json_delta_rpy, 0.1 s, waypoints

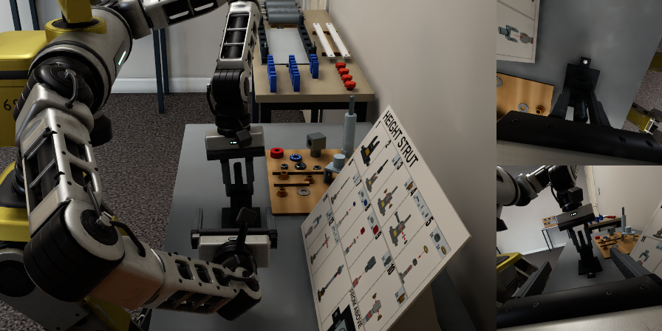R 308 -149 106, 1 100 0, 100 -1 0, 110. L 320 -4 78, 8 -11 -99, -100 1 -8, 32. Base. Camera 308 -1038 669, 3 89 -46, 100 -3 0

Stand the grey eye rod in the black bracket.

{"right": {"position": {"x": 0.1, "y": 0.1, "z": -0.7}}, "left": {"position": {"x": -1.2, "y": -0.1, "z": 0.3}, "rotation": {"roll": -0.3, "pitch": 0.4, "yaw": -0.1}, "grip": 0.00}, "base": {"forward": -0.7, "left": 0.0, "turn_left": 0.0}}
